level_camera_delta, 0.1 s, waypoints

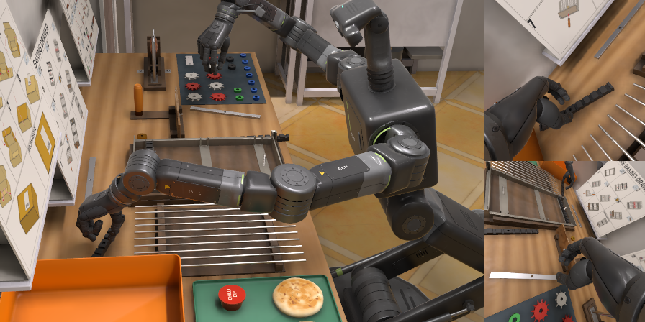R -35 831 1792, 0 100 0, -55 0 -84, 21, tips 14 29 124, 24 64 125, 7 65 125, -10 41 66, -21 39 59. L -262 945 1145, 0 100 0, 98 0 -22, 24, tips 15 -27 124, 24 -66 125, 6 -66 125, -10 -40 66, -21 -39 59. Base. Camera 1803, 3 54 84, 100 -5 0

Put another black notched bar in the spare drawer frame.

R500500500500500500499t500500500l499500499 L500503499500500500499t500500500i500500500m500500500r500500500l500500500 B501500500
